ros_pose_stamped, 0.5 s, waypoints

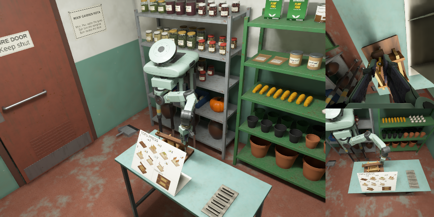R 638 414 971, -8 -14 -99, 88 -48 0, 16. Base. Camera 1846 1038 2105, -71 -46 -53, -49 87 -10
pose: {position: {x: 0.6378, y: 0.4142, z: 0.9706}, orientation: {x: 0.857, y: 0.510, z: -0.069, w: 0.040}}
gripper: {position: 0.0164}
base: {forward: 0.0000, left: 0.0000, turn_left: 0.000}

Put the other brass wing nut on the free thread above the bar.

pose: {position: {x: 0.6388, y: 0.4143, z: 0.9696}, orientation: {x: 0.857, y: 0.510, z: -0.069, w: 0.040}}
gripper: {position: 0.0295}
base: {forward: 0.0000, left: 0.0001, turn_left: 0.000}
